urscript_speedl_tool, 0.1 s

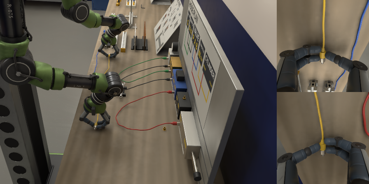R -140 821 885, 0 100 0, 100 0 -1, 8, tips 0 -14 128, 12 11 130, -12 12 130. L -137 820 1510, 0 100 0, -100 0 0, 8, tips 0 13 128, 12 -12 130, -12 -12 130. Base. Camera 826, 3 58 81, 100 -5 0

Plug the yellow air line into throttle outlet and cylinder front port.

speedl(in_tool([-0.023, 0.008, -0.118, -0.32, 0.04, -0.27]), a=5) # right
rq_move(255) # right
set_thumb([0.000, 0.000, 0.000]) # right
set_index([0.000, 0.000, 0.000]) # right
set_middle([0.000, 0.000, 0.000]) # right
speedl(in_tool([0.073, -0.023, -0.161, 0.18, 0.03, 0.28]), a=5) # left
rq_move(255) # left
set_thumb([0.000, 0.000, 0.000]) # left
set_index([0.000, 0.000, 0.000]) # left
set_middle([0.000, 0.000, 0.000]) # left
set_base([0.000, 0.000, 0.00])
